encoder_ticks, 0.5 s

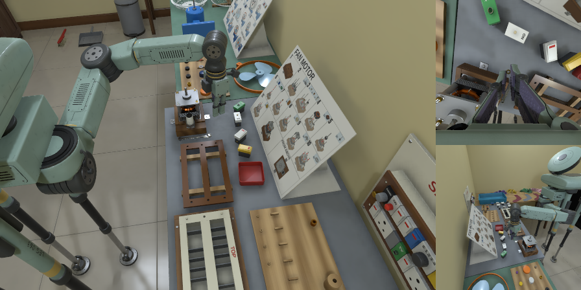R joints -84 104 80 97 75 98 -37, 648 280 94, -1 0 -100, 37 -93 0, 7. Torso joints 554. Base. Camera 571 -477 770, 6 66 -75, 99 -14 -4
1095,3227,2963,3151,2900,3165,1625,7,554,0,0,2048

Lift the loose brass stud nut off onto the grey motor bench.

1109,3162,3026,3173,2976,3104,1741,5,554,0,0,2048
